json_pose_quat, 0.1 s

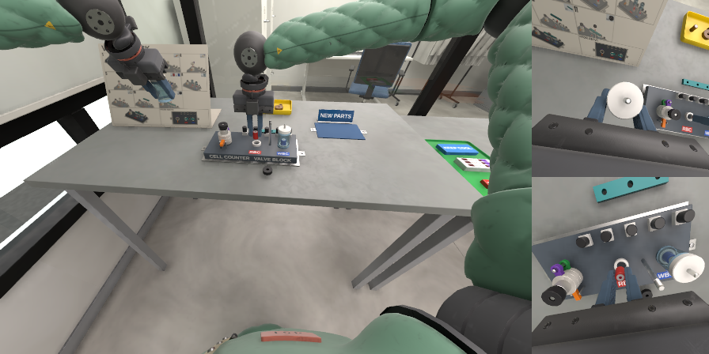R 652 -68 937, 0 0 -100, -25 -97 0, 16. L 728 190 1044, 49 -13 -86, -25 -97 0, 38. Camera 143 -12 1228, 71 -13 -69, -17 -99 0
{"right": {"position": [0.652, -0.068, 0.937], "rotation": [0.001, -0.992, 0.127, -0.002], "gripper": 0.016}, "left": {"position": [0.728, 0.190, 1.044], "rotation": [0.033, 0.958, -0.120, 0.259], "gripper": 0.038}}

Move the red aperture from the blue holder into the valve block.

{"right": {"position": [0.651, -0.068, 0.928], "rotation": [0.001, -0.992, 0.126, -0.002], "gripper": 0.000}, "left": {"position": [0.728, 0.190, 1.045], "gripper": 0.032}}
